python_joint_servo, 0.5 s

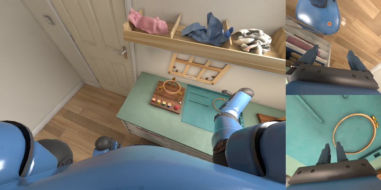R joints 51 43 48 0 -91 92, 452 -678 887, 0 0 -100, 60 -80 0, 22. L joints -3 -46 136 0 -90 3, 161 211 841, 0 0 -100, 0 100 0, 94. Torso joints 717. Base. Camera 100 0 1630, 55 0 -84, 0 -100 0
right.servo_j([0.893, 0.752, 0.839, 0.000, -1.588, 1.611])
right.gripper.move(0.022)
left.servo_j([-0.050, -0.806, 2.371, 0.000, -1.565, 0.050])
left.gripper.move(0.094)
torso.move(0.717)
base.move(0.000, 0.000, 0.000)

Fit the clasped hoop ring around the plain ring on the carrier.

right.servo_j([0.891, 0.771, 0.734, 0.000, -1.503, 1.613])
left.servo_j([-0.052, -0.806, 2.371, 0.000, -1.565, 0.052])
